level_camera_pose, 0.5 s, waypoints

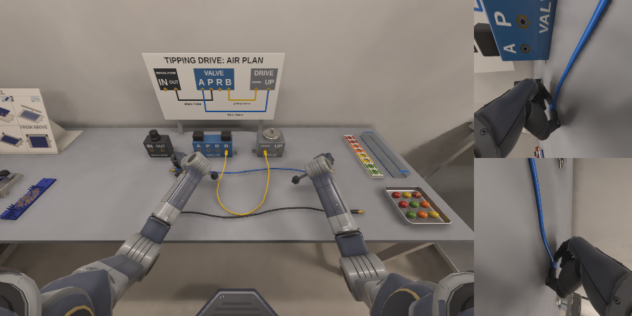R 407 586 483, 72 69 1, -2 1 100, 2, tips 17 34 106, 18 59 107, 6 44 68, -10 40 60, -21 40 54. L -275 586 487, -71 70 -6, 7 -1 -100, 2, tips 17 -34 105, 18 -60 107, 7 -43 68, -10 -40 60, -21 -40 54. Base. Head 0 46. Camera 587, 0 72 70, 100 0 0
R602646371572569501498501600002t500500500i500500500m500500500r500500500l500500500 L431647372429570494507499400002t500500500i500500500m500500500r500500500l500500500 B500500500 E500500

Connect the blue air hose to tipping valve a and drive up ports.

R602634366572569499499502600001t501512494i502487494m500501495r500502497l500501497 L431637367429570493507498400001t501489495i502512495m500499496r500498496l500498496 E499500
